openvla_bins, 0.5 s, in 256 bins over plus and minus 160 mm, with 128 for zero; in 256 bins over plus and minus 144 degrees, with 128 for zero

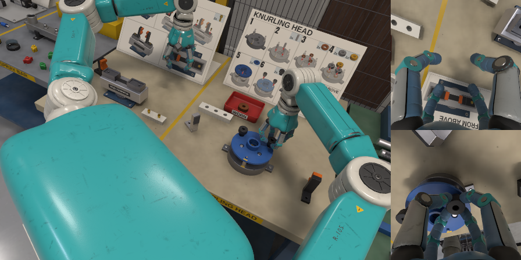R 227 30 832, -13 69 71, -1 72 -69, 21, tips 0 -17 123, 17 0 123, 0 17 123, -18 0 123. L -55 -227 944, -12 68 72, -76 40 -51, 59, tips 0 36 123, 36 0 123, 0 -36 123, -37 0 123. Base. Camera 681, 13 -69 -72

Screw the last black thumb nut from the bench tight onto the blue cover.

128 129 128 121 167 168 12 128 128 128 128 128 128 128 128 128 128 128 128 128 128 128 128 128 128 121 128 128 128 128 128 128 128 128 128 128 128 128 128 128 128
